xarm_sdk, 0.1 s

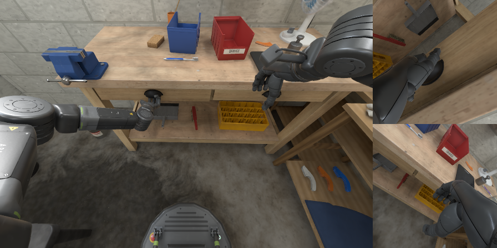R 461 -227 982, 0 0 -100, 100 -1 0, 65, tips 15 7 124, 21 87 125, 4 87 125, -12 87 122, -28 89 109. L 702 190 803, 94 0 34, -34 1 94, 0, tips 64 -96 79, 23 -83 106, 4 -89 113, -14 -82 106, -22 -32 73. Base. Head 0 46. Camera 149 -1 1271, 58 0 -81, 0 -100 0
right.set_servo_cartesian([460.9, -226.9, 982.2, -179.9, -0.1, 89.6])
right.set_gripper_position(579)
right.move_thumb(14.7, 6.8, 124.3)
right.move_index(20.8, 87.2, 125.4)
right.move_middle(4.0, 87.1, 125.4)
right.move_ring(-12.5, 86.8, 121.6)
right.move_little(-27.7, 89.4, 109.0)
left.set_servo_cartesian([701.7, 190.0, 802.7, 70.0, 0.4, 89.8])
left.set_gripper_position(0)
left.move_thumb(64.2, -95.6, 79.4)
left.move_index(23.3, -83.3, 106.3)
left.move_middle(4.5, -88.6, 112.7)
left.move_ring(-13.7, -81.7, 106.5)
left.move_little(-22.1, -31.6, 72.7)
base.move(0.0, 0.0, 0.0)
head.move(0.0, 45.8)

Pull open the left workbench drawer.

right.set_servo_cartesian([459.3, -226.9, 983.0, -180.0, -0.1, 89.6])
right.set_gripper_position(581)
right.move_thumb(14.8, 6.8, 124.3)
right.move_index(20.8, 87.0, 125.4)
right.move_middle(4.0, 87.5, 125.6)
right.move_ring(-13.2, 86.5, 121.7)
right.move_little(-27.7, 89.5, 108.9)
left.set_servo_cartesian([677.7, 188.5, 799.0, 71.9, 0.5, 89.4])
left.move_thumb(64.7, -95.7, 79.4)
left.move_index(23.3, -80.3, 105.1)
left.move_middle(4.7, -84.0, 111.3)
left.move_ring(-13.5, -78.3, 105.5)
base.move(-0.3, 0.0, 0.0)
head.move(-0.1, 45.7)
